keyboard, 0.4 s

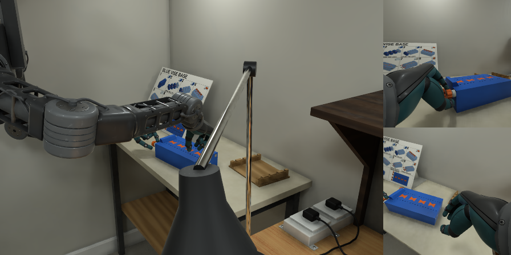R 8 451 1049, -24 93 29, 77 0 64, 20, tips 15 29 124, 24 64 125, 6 64 125, -10 40 66. L -154 541 1298, 72 66 -21, -64 50 -59, 14, tips 15 -25 124, 15 -64 125, 7 -44 71, -10 -40 62. Base. Camera 595, 0 34 94, 100 0 0

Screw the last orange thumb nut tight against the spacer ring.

L> d1 f1 w1 k20 j22 thumb 0 -2 0 index -1 -3 0 middle 0 0 3 ring 0 0 3
